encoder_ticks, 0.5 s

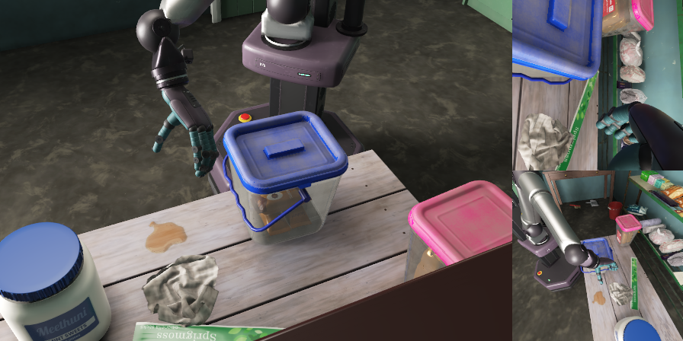R joints -10 35 -28 84 59 58 -142, 644 -7 283, 48 -18 -86, 3 98 -19, 88, tips 15 -5 124, 21 98 125, 4 99 125, -12 99 122, -27 98 105. Torso joints 383. Camera 1250 392 935, -67 -27 -69, -38 92 1
1933,2444,1725,3005,2714,2711,432,88,15,-5,124,21,98,125,4,99,125,-12,99,122,-27,98,105,383

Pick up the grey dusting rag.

2064,2557,1822,2959,2938,2735,460,88,15,-6,124,21,98,125,4,99,125,-12,99,122,-28,98,106,383
